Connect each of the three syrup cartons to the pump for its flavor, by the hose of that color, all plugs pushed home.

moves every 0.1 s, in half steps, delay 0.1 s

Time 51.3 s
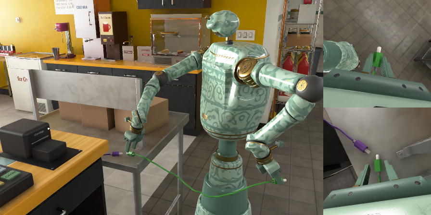C520 R452686592473594520558500581041e495598638 L617678500553585506513500401023e621571475

R500528500
R501522498
R502516501
R500510500
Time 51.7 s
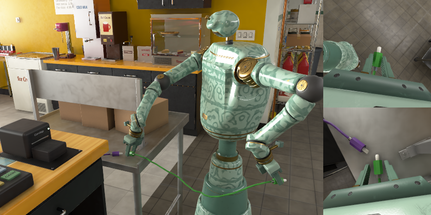C520 R452692592474595519558500581041e498603636 L617678500553585506513500401023e621571475

R500504500
hold
hold
R499500502500500500460
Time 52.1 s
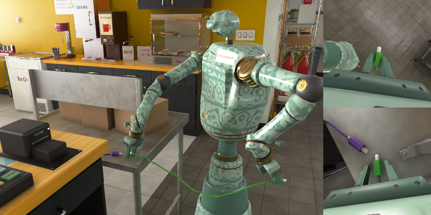C520 R452693592474595519558500581041e498604636 L617678500553585506513500401023e621571475

hold
hold
hold
hold
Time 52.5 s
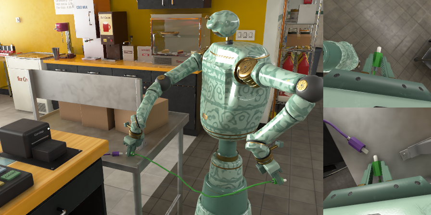C520 R452693593474595519558500581023e498604636 L617678500553585506513500401023e621571475

hold
hold
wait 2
R502490501 L481494492
R503480500 L455490482500504500500
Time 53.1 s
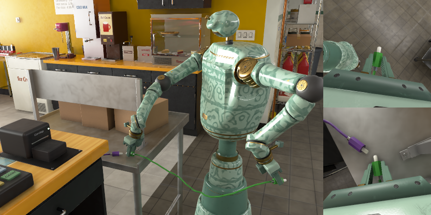C520 R452693593474595519558500581023e498604636 L617678500553585507513500401023e621571475

R503468500 L430486472500516500500
R504462498 L417486472502526501500
R512456492500496500500 L416488476500534503500
R517452485500492500500e482460509 L426490484499536502500
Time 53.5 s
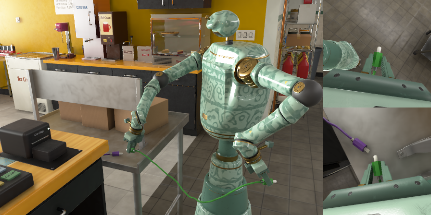C520 R453686592473594519558500581023e496600639 L602675495553585501500501400023e617574473

R522450482500488503500 L438490488499538502500
R524450483500484503500 L443490490499540502500
R521452486500482503500 L447490493502540501500
R519458489500480503500 L450488495502538501500
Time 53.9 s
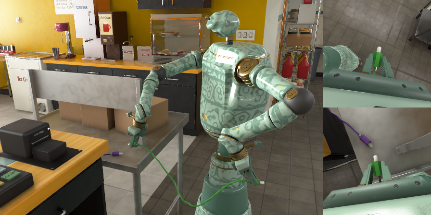C520 R457676588470594516550501587023e492592641 L589673492550585486473500404023e611580472

R519460492500480503500 L448486497500538503500
R519462495500480503500 L450488498499540502500
R517462498500480503500 L449488500499540502500
R514462501500480503500 L448486501500538500500
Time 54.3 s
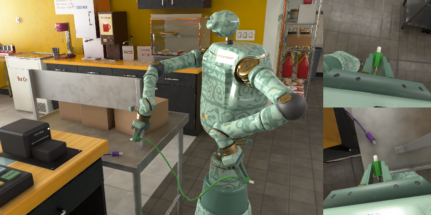C520 R461668586465593511537502593023e490586644 L578671492544586473447500415023e605585472

R514462501500480503500 L449484503502538501500
R516462503500478503500 L449484503502538501500
R515462504500478503500 L449484503500538503500e473510501
R515462504500480503500 L449484505499538502500e469508501
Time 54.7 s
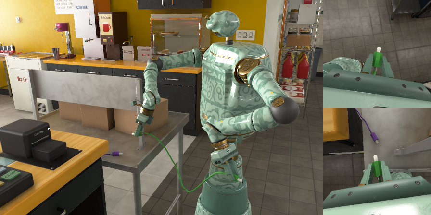C520 R464660587462592506522503597023e488580649 L567668492535586463426501432023e599589472

R513462506500480503500 L448482507499540502500
R513462506500480503500 L448482507502540501500
R513462506500480503500 L450482508502538501500
R515462507500480503500 L450482508502538501500
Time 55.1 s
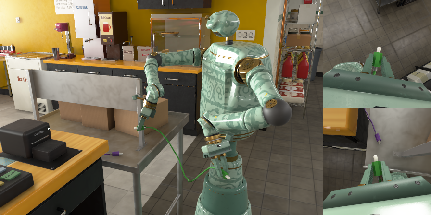C520 R467652588459591500507503600023e487575654 L556664494522586455410501456023e594590472

R515462507500480503500 L448482510500538503500
R513462506500480503500 L450480511499538502500
R513462506500478503500 L452480512500538500500
R513462506500478503500 L452480512500540500500
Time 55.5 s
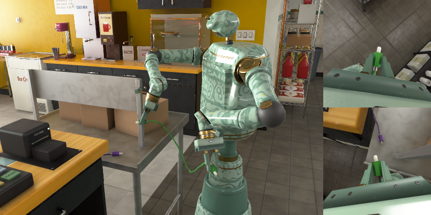C520 R469644589458590494493503600023e486570659 L545660496509586451402500482023e589592473

R513462506499480504500 L450480514502540501500
R515462504499480504500 L450480514502538501500
R515460504500480503500 L451478517500538500500
R515462504500480503500 L452478518500538500500
